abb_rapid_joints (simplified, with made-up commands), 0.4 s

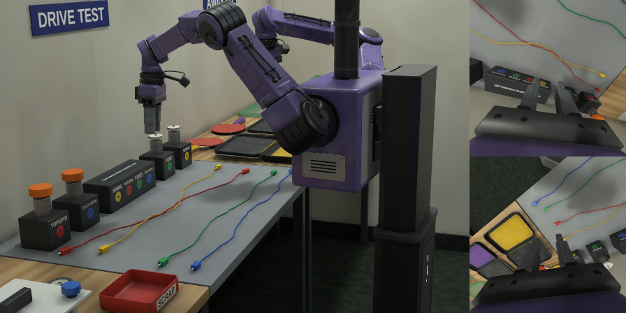R joints 148 66 59 113 -19 -130 105, 419 -311 298, 5 -7 -100, 27 96 -5, 34. L joints 145 4 27 79 1 -84 70, 559 125 241, 4 6 -100, -29 96 5, 34. Torso joints 690. Base. Camera -477 1552 622, 46 -85 -26, -88 -47 -3
T_ROB_R: MoveAbsJ [148.0,66.1,58.7,112.7,-19.0,-130.4,105.2], v10, fine, tool0;
T_ROB_R: g_MoveTo 33.6;
T_ROB_L: MoveAbsJ [145.3,4.0,27.0,79.2,1.0,-84.3,69.5], v10, fine, tool0;
T_ROB_L: g_MoveTo 33.7;
Set_torso [690.2];
Set_base [0.0,0.0,0.0];

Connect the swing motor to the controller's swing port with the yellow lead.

T_ROB_R: MoveAbsJ [137.8,61.1,57.4,110.9,-37.7,-117.0,116.3], v200, fine, tool0;
T_ROB_L: MoveAbsJ [149.3,5.5,16.5,91.6,-5.3,-70.8,79.7], v300, fine, tool0;
